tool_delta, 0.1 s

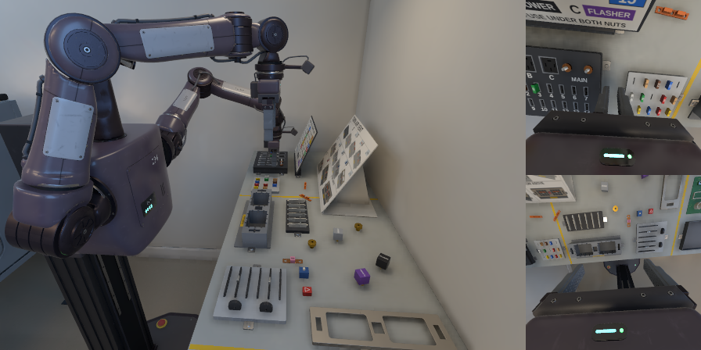R 15 181 652, 0 100 0, -9 0 -100, 110. L 43 469 1110, 0 100 2, -9 2 -100, 14. Base. Camera 536, -1 43 90, 100 2 0

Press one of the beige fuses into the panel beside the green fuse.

R500500500 L505549500499500500500 B500500500
